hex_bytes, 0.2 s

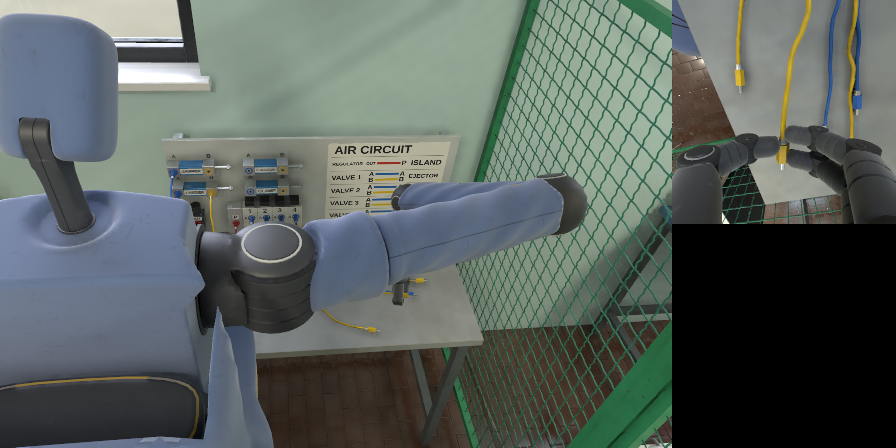R 257 1194 993, 13 99 -3, 19 0 98, 6, tips 0 -16 158, 15 10 161, -15 14 160. Base. Camera 1289, 3 68 74, 100 -5 0

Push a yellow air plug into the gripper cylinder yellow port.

87C8156547EA7F876AFFF8008127F18007EB7F3800800800800800800
